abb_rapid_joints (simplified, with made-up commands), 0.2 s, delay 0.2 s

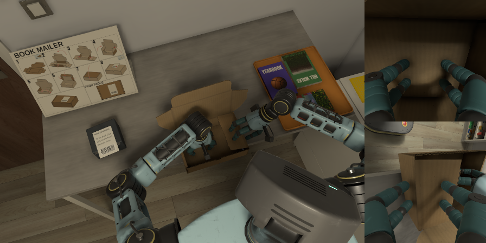R joints 26 53 -44 112 80 -68 -52, 411 -125 961, 4 56 -83, -4 83 56, 50, tips 18 -33 131, 19 33 130, -19 33 131, -19 -31 131. L joints 46 18 -71 91 46 -92 -22, 428 29 898, 5 0 -100, -5 100 0, 49, tips 19 33 131, 19 -33 131, -19 -33 131, -19 33 131. Torso joints 812. Base. Camera 22 112 1977, 44 -4 -90, -26 -96 -9
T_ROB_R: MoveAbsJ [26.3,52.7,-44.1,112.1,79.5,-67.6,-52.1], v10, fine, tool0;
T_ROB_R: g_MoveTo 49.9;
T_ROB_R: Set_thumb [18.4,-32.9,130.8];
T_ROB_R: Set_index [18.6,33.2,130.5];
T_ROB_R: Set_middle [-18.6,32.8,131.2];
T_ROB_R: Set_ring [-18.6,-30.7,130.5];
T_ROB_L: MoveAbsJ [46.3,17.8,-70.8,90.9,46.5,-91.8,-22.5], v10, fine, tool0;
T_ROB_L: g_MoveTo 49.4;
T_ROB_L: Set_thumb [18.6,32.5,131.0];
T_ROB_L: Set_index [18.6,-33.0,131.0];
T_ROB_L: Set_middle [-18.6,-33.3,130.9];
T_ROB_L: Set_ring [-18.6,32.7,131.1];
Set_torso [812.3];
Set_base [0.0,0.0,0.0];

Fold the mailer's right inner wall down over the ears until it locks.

T_ROB_R: MoveAbsJ [34.1,44.4,-54.4,111.6,60.2,-79.4,-39.0], v300, fine, tool0;
T_ROB_R: g_MoveTo 51.3;
T_ROB_R: Set_thumb [18.4,-33.9,131.0];
T_ROB_R: Set_index [18.6,35.3,131.3];
T_ROB_R: Set_middle [-18.6,31.8,131.2];
T_ROB_R: Set_ring [-18.6,-34.7,131.5];
T_ROB_L: MoveAbsJ [45.5,17.7,-71.9,89.9,44.8,-89.7,-22.4], v30, fine, tool0;
T_ROB_L: g_MoveTo 66.0;
T_ROB_L: Set_thumb [18.4,33.2,131.8];
T_ROB_L: Set_index [18.6,-48.8,132.0];
T_ROB_L: Set_middle [-18.6,-33.5,130.9];
T_ROB_L: Set_ring [-18.6,33.1,131.1];
Set_torso [810.9];
Set_base [-0.1,0.0,0.0];
